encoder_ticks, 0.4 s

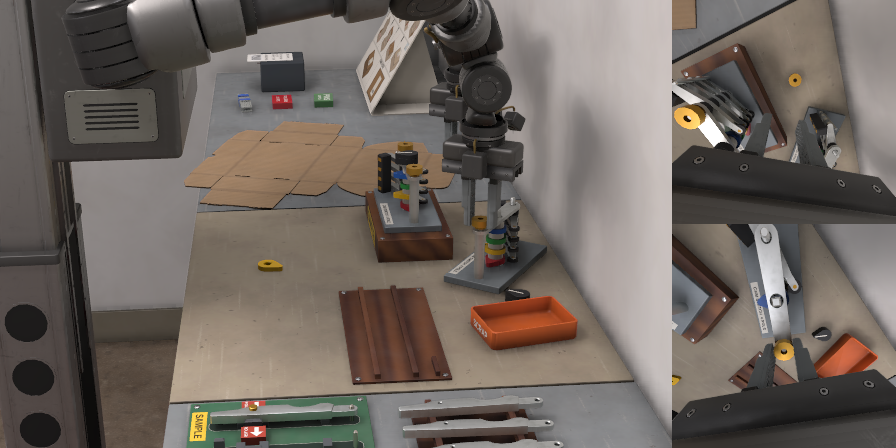R joints 103 -3 -128 80 -54 19 -66, 560 -43 111, 0 0 -100, 86 -51 0, 25. L joints 106 14 -127 89 -57 16 40, 569 165 137, 0 0 -100, 82 -57 0, 35. Torso joints 762. Base. Camera 264 -1599 730, 5 93 -37, 100 -6 -2
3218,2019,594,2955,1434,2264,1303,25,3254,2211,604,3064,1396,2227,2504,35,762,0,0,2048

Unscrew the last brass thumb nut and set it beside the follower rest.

3218,2020,592,2958,1436,2263,741,17,3254,2211,604,3065,1396,2227,2504,35,762,0,0,2048
